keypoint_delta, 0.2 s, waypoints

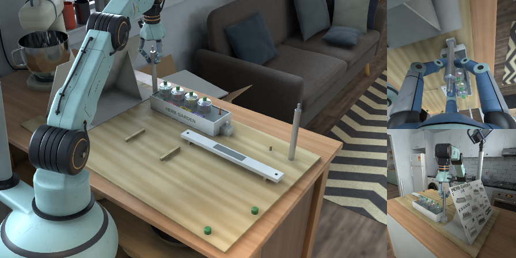R -154 692 1563, -1 100 0, 100 1 8, 14, tips 0 -18 146, 12 7 146, -12 6 146. Base. Camera 889, 0 54 84, 100 0 0

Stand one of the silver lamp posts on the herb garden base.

R499501500508499500495499499t500500501i500500501m501500500 B500500500
